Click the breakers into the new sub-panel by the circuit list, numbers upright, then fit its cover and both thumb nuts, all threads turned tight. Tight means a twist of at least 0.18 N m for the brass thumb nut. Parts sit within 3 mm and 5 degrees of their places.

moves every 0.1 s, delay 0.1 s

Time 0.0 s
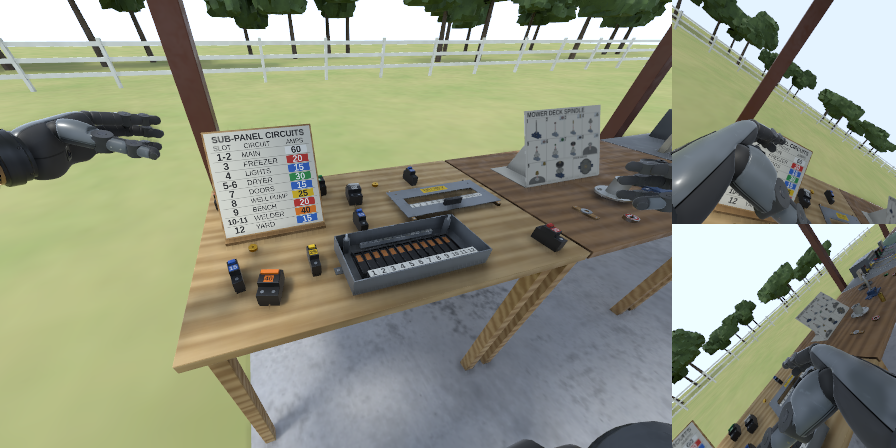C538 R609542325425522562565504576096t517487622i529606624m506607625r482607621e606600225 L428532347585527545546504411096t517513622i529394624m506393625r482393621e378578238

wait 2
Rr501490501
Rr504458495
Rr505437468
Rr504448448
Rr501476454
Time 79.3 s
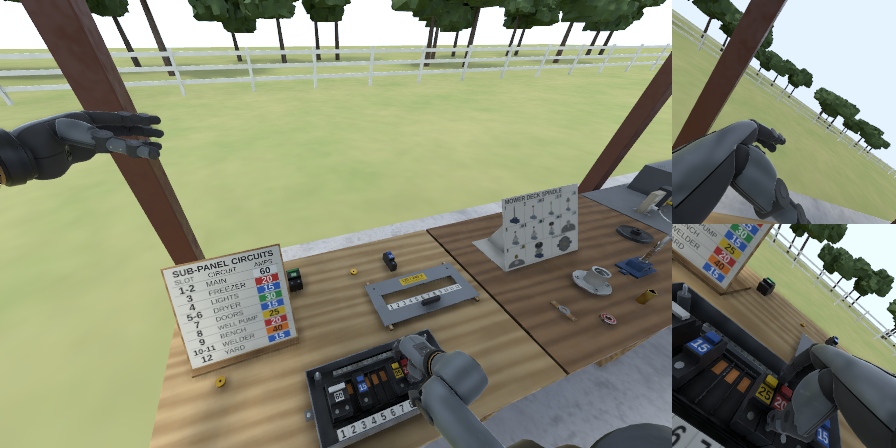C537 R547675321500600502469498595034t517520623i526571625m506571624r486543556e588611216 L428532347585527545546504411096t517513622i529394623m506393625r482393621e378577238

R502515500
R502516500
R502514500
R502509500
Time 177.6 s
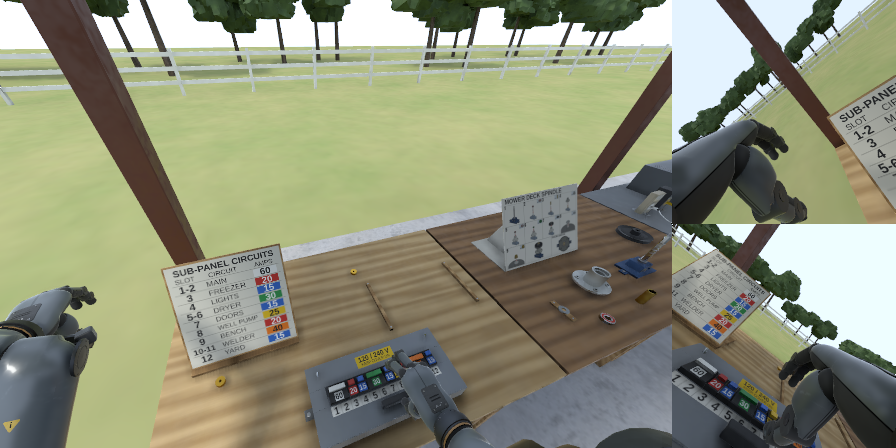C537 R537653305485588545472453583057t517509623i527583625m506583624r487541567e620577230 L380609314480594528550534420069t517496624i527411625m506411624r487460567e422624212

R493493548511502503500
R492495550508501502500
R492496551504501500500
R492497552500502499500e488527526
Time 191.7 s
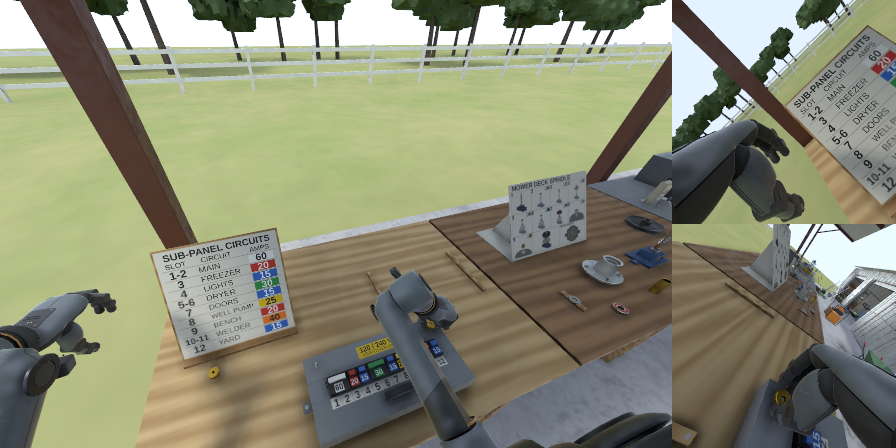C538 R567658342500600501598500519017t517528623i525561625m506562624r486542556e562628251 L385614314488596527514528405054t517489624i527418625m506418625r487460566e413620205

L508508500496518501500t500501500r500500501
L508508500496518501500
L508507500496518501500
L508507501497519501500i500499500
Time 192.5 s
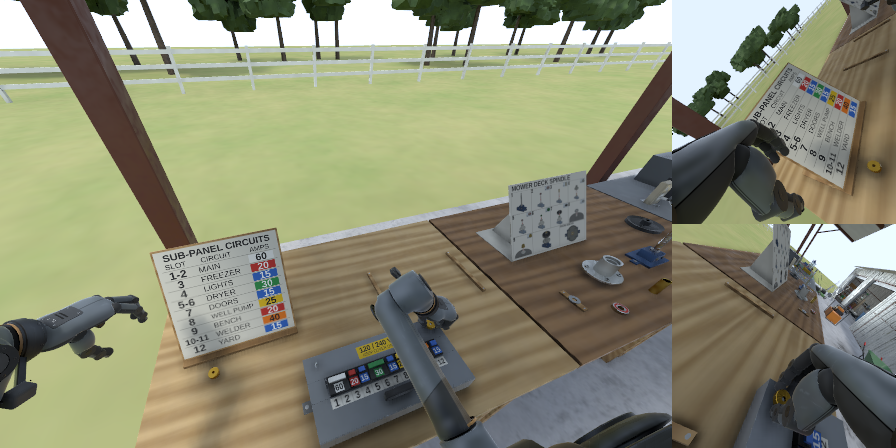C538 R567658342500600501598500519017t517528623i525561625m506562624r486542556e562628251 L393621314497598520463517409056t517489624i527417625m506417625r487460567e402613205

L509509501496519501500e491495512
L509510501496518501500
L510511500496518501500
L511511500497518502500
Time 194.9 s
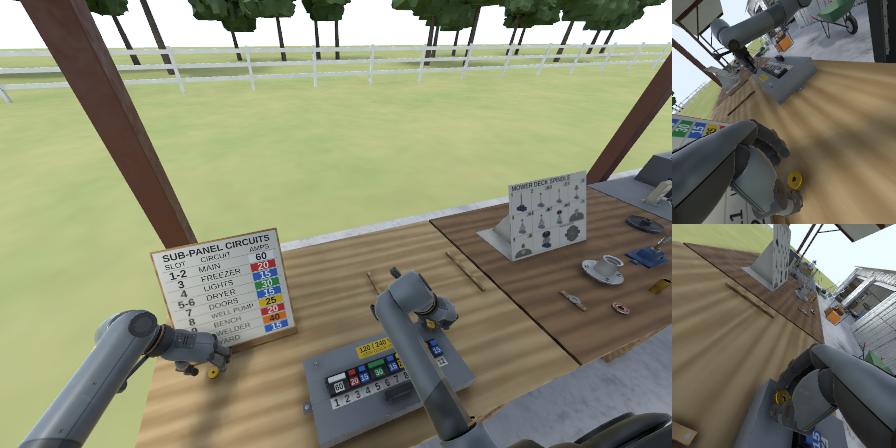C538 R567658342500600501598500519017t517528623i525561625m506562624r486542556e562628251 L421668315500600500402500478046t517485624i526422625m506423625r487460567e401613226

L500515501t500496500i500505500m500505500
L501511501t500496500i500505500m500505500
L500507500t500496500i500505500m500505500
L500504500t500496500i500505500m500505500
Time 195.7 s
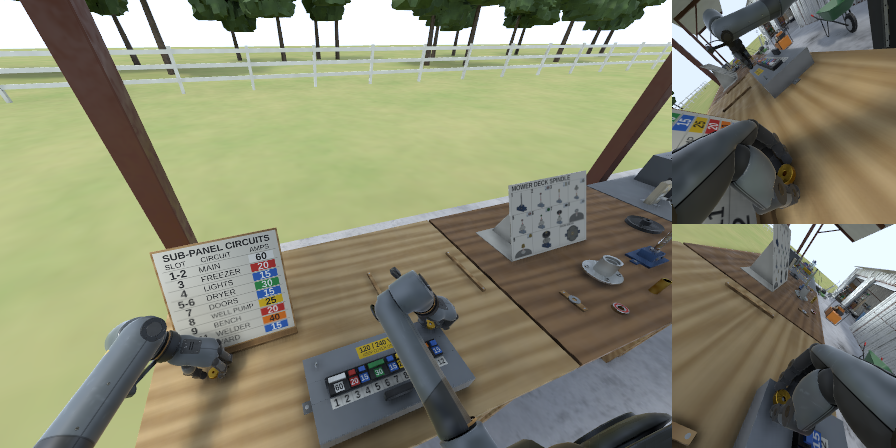C538 R567658342500600501598500519017t517528623i525561625m506562624r486542556e562628251 L421673316500600500402500478024t517476624i525434625m506435625r487460567e402614227

Lt500495500i500505500m500505500
Lt500497500i499505500m500505500
Lt500495499i500502499m500502499
Lt501487496i500505498m500504497r500500497
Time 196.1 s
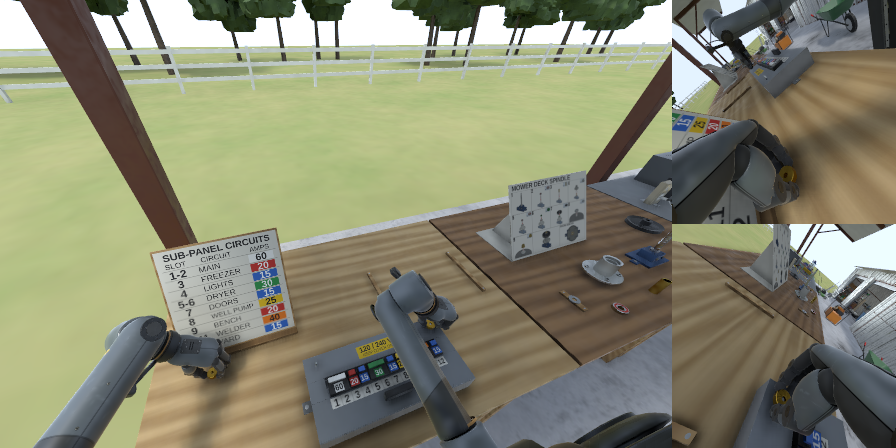C538 R567658342500600501598500519017t517528623i525561625m506562624r486542556e562628251 L421673316500600500402500478020t517475624i525438625m506439625r487460567e402614227

L499502499t502480494i499508497m500507496
Lt502479494i499509497m500509496r500500497
Li499510497r500500497
Lr500500497
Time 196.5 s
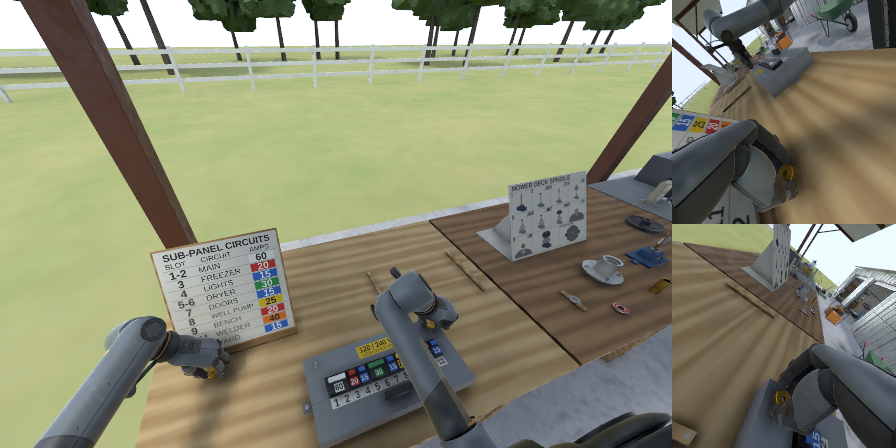C538 R567658342500600501598500519017t517528623i525561625m506562624r486542556e562628251 L421673316500600500402500478017t517472623i525437625m506438624r487460563e402614227

L500500500t501481494r500500497
L500492500r500500497
L500482499
L500470499r500499497e496497498
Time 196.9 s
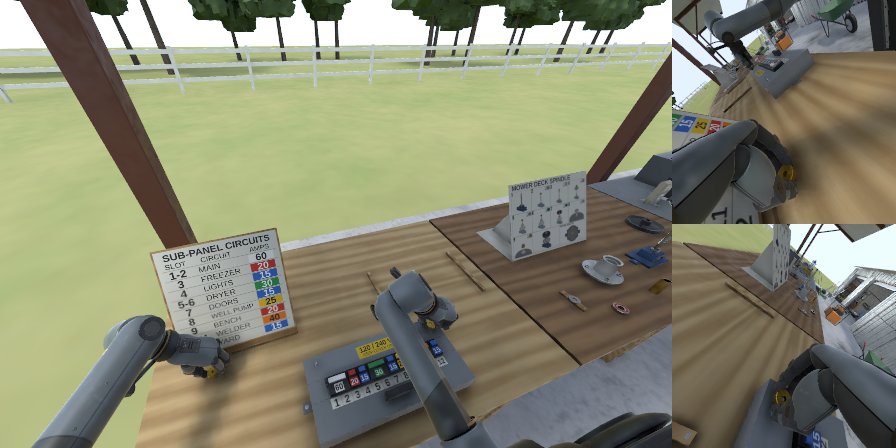C538 R567658342500600501598500519017t517528623i525561625m506562624r486542556e562628250 L421670316500600500402500478017t517471623i525437625m506438624r487460560e402613226

L501462499e495496499
L502459500500499500500e494495499
L504462500500496500500m500510496r500499499
L510471500500490499500
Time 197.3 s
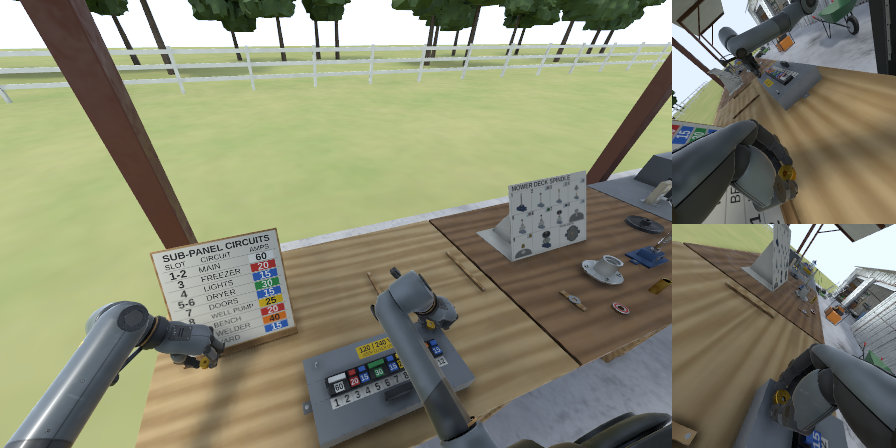C538 R567658342500600501598500519017t517528623i525561625m506562624r486542556e562628250 L422653316499600501403500476017t517471623i525437625m506438624r487459557e399612225

L516482499499485499500
L519492499499482500500
L519497500500481500500
L519499500501481500500
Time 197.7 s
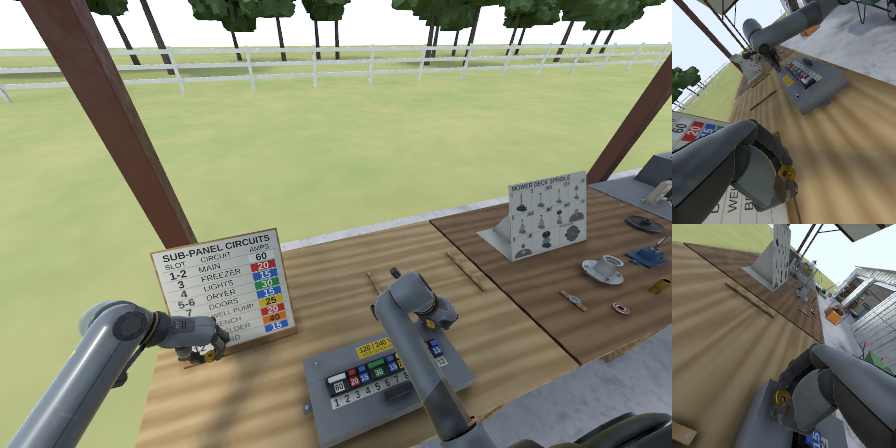C538 R567658342500600501598500519017t517528623i525561625m506562624r486542556e562628251 L428648315500600499411500455017t517471623i525437625m506438624r487458557e401613222

L519500500501481500500
L519500499500481500500
L519500499500482499500
L518500499500482500500
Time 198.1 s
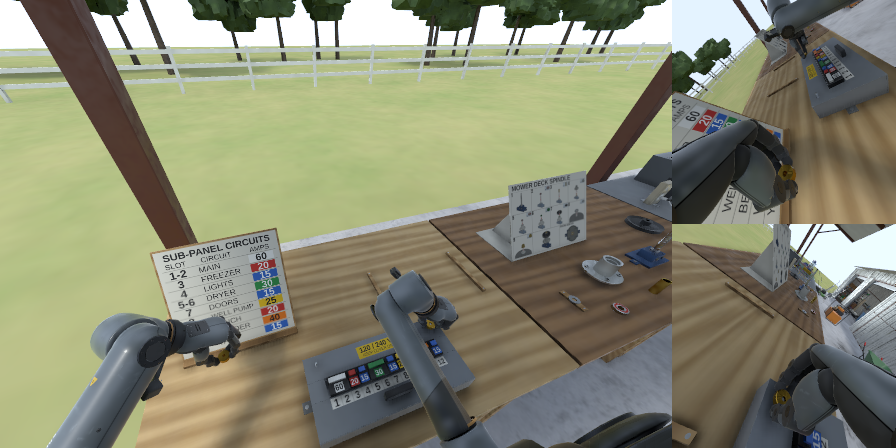C538 R567658342500600501598500519017t517528623i525561625m506562624r486542556e562628251 L438648315500600500429500429017t517471623i525437625m506438624r487458557e408619215

L518500500500481500500e523512491
L519500500501481500500
L519500499501482500500
L519500499500482500500
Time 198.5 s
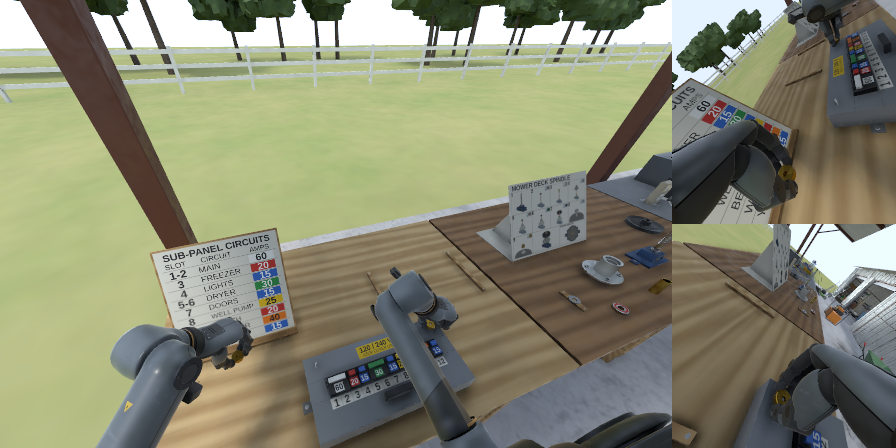C538 R567658342500600501598500519017t517528623i525561625m506562624r486542556e562628250 L445648315500600500449500414017t517471623i525437625m506438624r487458557e416622212

L519500500500481500500
L519500500500481500500
L520501499500482500500
L521501499500482500500
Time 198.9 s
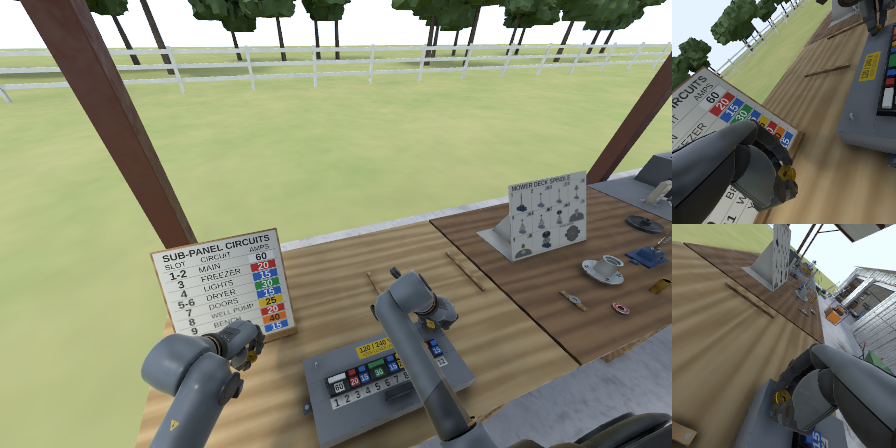C538 R567658342500600501598500519017t517528623i525561625m506562624r486542556e562628251 L454648315500600500478500402017t517471623i525437625m506438624r487458557e430627209

L522501500500481500500
L524502500500481500500e523504502
L527502500500482501500e513502506
L531503500500482501500e506502512
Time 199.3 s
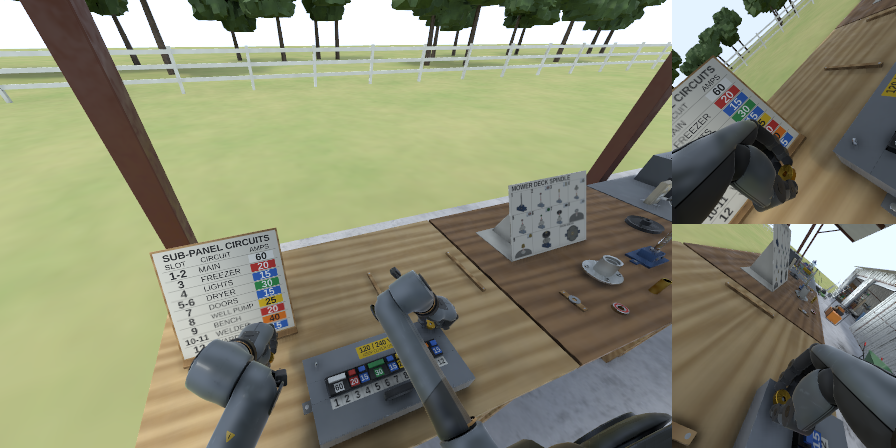C538 R567658342500600501598500519017t517528623i525561625m506562624r486542556e562628251 L465649315500600500506500400017t517471623i525437625m506438624r487458557e439628210

L536504500500483500500e503502518
L541506500500486499500e499501524
L544507500500489499500e498499529
L537507499500493500500e497498527
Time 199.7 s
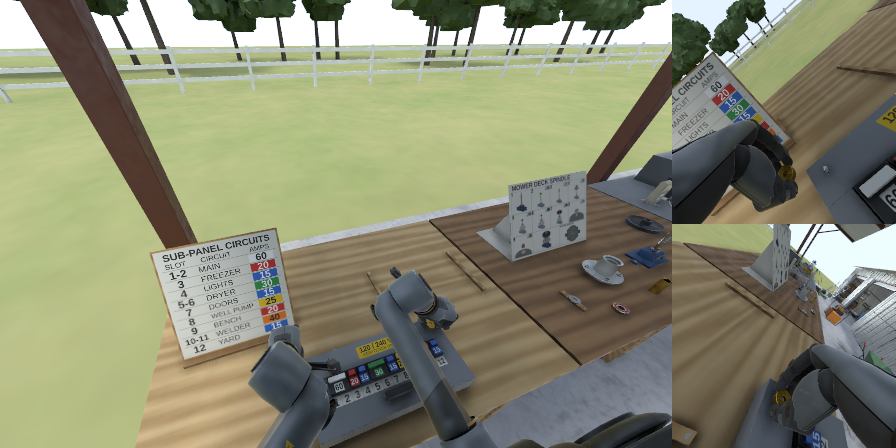C538 R567658342500600501598500519017t517528623i525561625m506562624r486542556e562628251 L480651315500600500525500403017t517471623i525437625m506438624r487458557e440629217

L525505499e496498521
L512503500e497499511
Le499500504
L501500500500500499500
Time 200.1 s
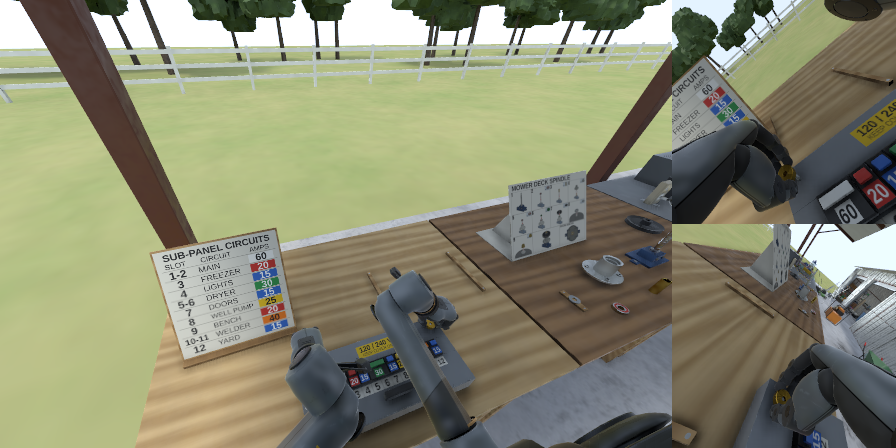C538 R567658342500600501598500519017t517528623i525561625m506562624r486542556e562628250 L489653315500600500530500404017t517471623i525437625m506438624r487458557e439628226

hold
hold
L501502501e497499503
L502505502e494498506
L501507501e492498507
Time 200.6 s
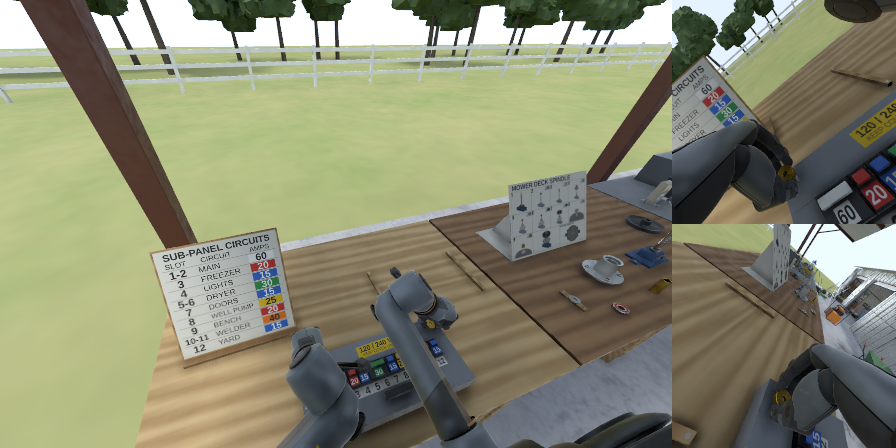C538 R567658342500600501598500519017t517528623i525561625m506562624r486542556e562628251 L490653315500600500530500405017t517471623i525437625m506438624r487458557e437628227

L500507500e492498505
L499508500e495499502
L500508500500501500500e497499500
L500506499500506500500e494499499
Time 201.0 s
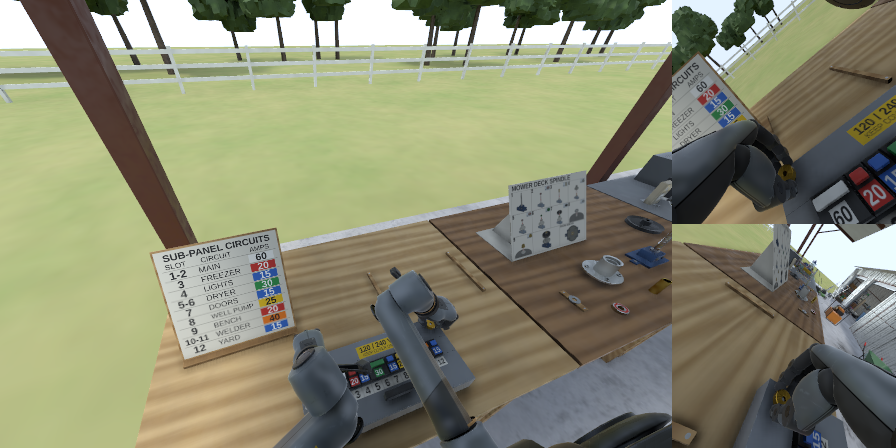C538 R567658342500600501598500519017t517528623i525561625m506562624r486542556e562628250 L490657315500600500530500404017t517471623i525437625m506438624r487458557e435627228

L500502499500513500500e490499495
L500500500500529500500
L501499500500544500500
L501499499500551500500
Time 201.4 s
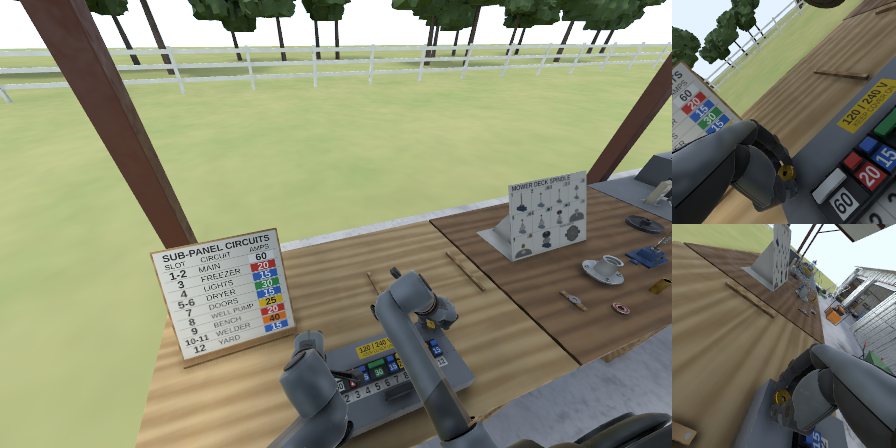C538 R567658342500600501598500520017t517528623i525561625m506562624r486542556e562628251 L490658315500600500498500400017t516471623i525437625m506438625r487458557e424625228

L501499499500551499500
L501499499500550499500
L501498499500548500500
L501498499499547500500t503482495i499511497r500499499
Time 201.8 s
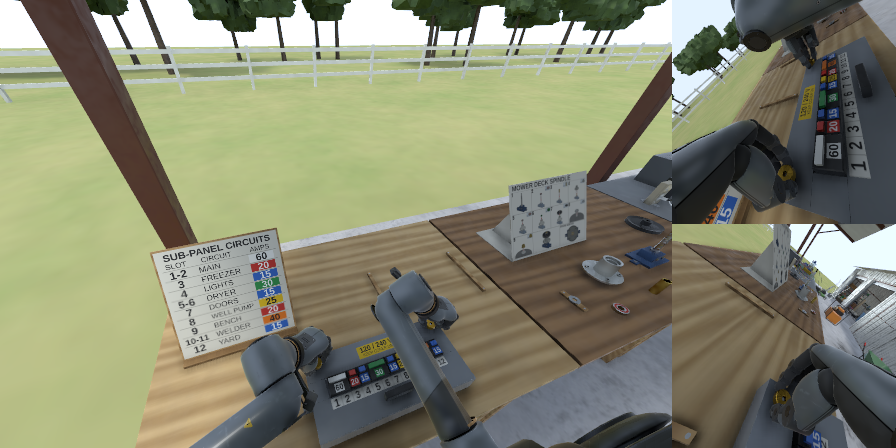C538 R567658342500600501598500519017t517529623i525561625m506562624r486542556e563628250 L490658315500600501430500429017t516471623i525438625m506438625r487458557e405612240

L501499499499546499500
L501500499499544499500
L501500499499544500500
L501499499499544500500
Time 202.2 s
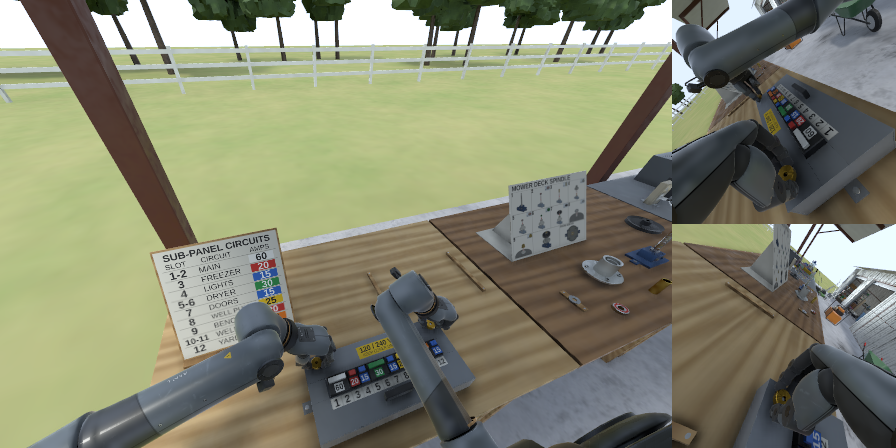C538 R567658342500600501598500519017t517529623i525561625m506562624r486542556e563628250 L490658315500600501402500480017t517472624i525438625m506439624r486457556e399600254

L501499499499545500500
L501500499499548501500
L501500499499547501500
L501500499499530500500
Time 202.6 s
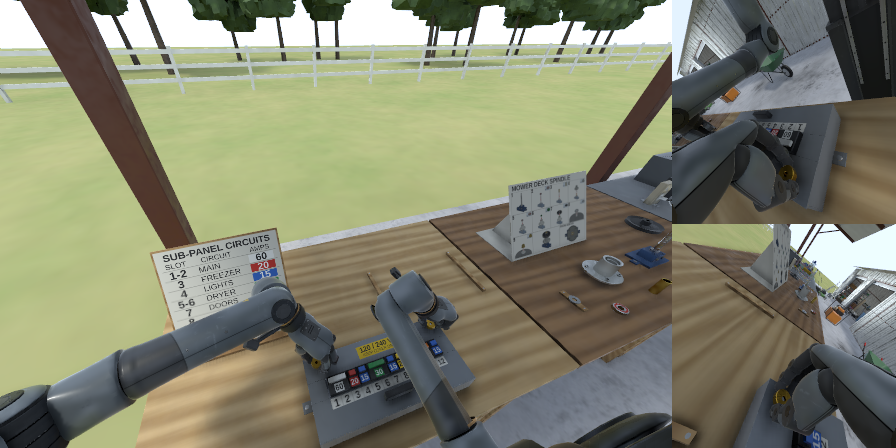C538 R567658342500600501598500519017t517529623i525561625m506562624r486542556e563628250 L490658315500600501411500546017t517472624i525438625m506439624r486457556e407592269

L501500499499511500500t501480494i499510496m500507497
R500500499
hold
hold
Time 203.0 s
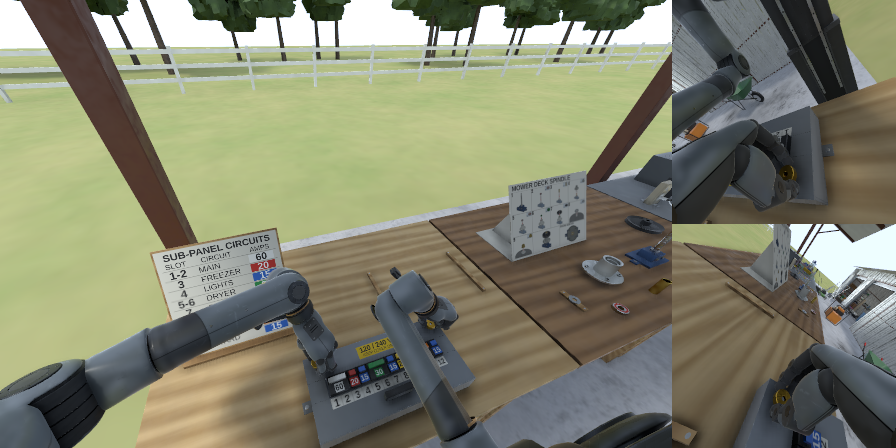C538 R567658342500600500598500519017t517529623i525561625m506562624r486542556e563628250 L490658315501600500426501568017t518472624i525438624m506440624r486457556e412591274

L501501499
L501502499
L501503499
L501504499500501500500
L501503499500506500500
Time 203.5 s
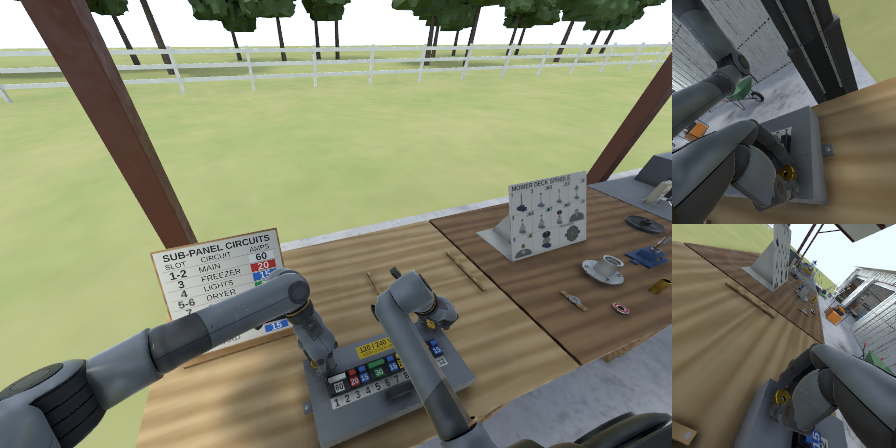C538 R567658342500600500598500520017t517529623i525561625m506562624r486542556e563628250 L490658315501600500426501568017t518472624i525438624m506440624r486457556e412591274

L501501499500513501500
L501501499500527501500
L500501499500540501500
L500501499500546501500
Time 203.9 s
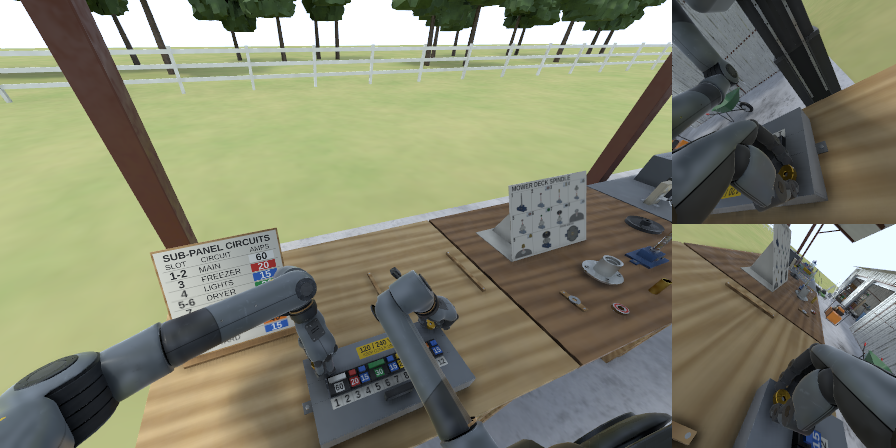C538 R567658342500600501598500520017t517529623i525561625m506562624r486542556e563628251 L489658315501600500449500586017t518472624i525438624m506439624r486457556e421589280

L500501499500547501500e534488519
L500500499500547501500e531480519
L500500499500544501500e527477517
L500501499500528501500t500481494
